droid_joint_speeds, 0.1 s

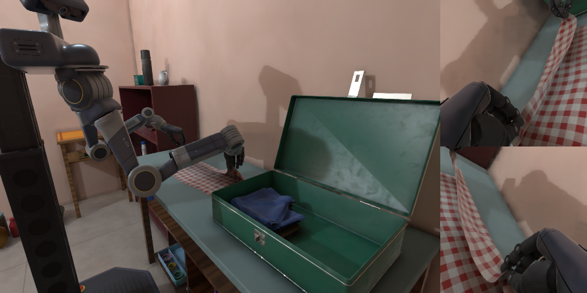R joints 48 33 -36 77 66 -76 -61, 555 -246 94, 18 21 -96, 62 73 28, 0, tips 16 47 121, 26 53 125, 4 54 125, -13 47 122, -28 50 109. L joints 35 15 -30 101 44 -74 -42, 506 144 108, 21 -18 -96, -72 64 -27, 0, tips 15 -51 120, 22 -55 125, 4 -52 124, -13 -49 121, -28 -51 109. Torso joints 592. Base. Camera 5 -975 450, 54 79 -28, 82 -57 -3

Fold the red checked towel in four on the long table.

[0.10, -0.15, 0.00, 0.05, 0.00, -0.05, -0.16, 1.00, 0.000, 0.000, 0.000, 0.000, 0.000, 0.000, 0.000, 0.000, 0.000, 0.000, 0.000, 0.000, 0.000, 0.000, 0.000, 0.10, -0.35, 0.04, 0.12, 0.00, 0.08, -0.26, 1.00, 0.000, 0.000, 0.000, 0.000, 0.000, 0.000, 0.000, 0.000, 0.000, 0.000, 0.000, 0.000, 0.000, 0.000, 0.000, 0.000, 0.000, 0.000, 0.00]
